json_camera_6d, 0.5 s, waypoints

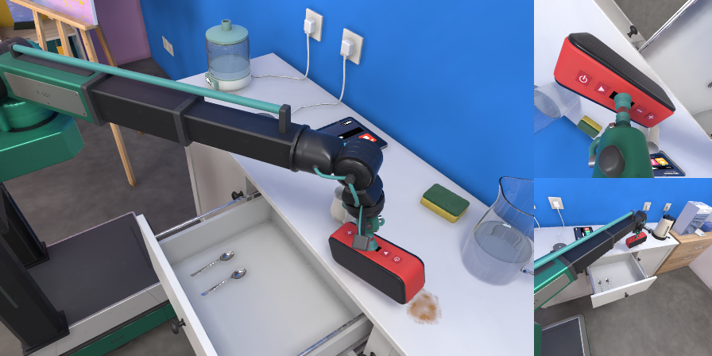R 198 130 750, 26 79 56, -97 20 17, 0. Camera 1535, 0 -73 -69
{"arm": {"position": [0.198, 0.130, 0.750], "rotation": [-0.021, 0.581, -0.814, -0.966, 0.199, 0.167], "gripper": 0.000}}

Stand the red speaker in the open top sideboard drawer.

{"arm": {"position": [0.024, 0.147, 0.781], "rotation": [-0.120, 0.600, -0.791, -0.970, 0.100, 0.222], "gripper": 0.000}}
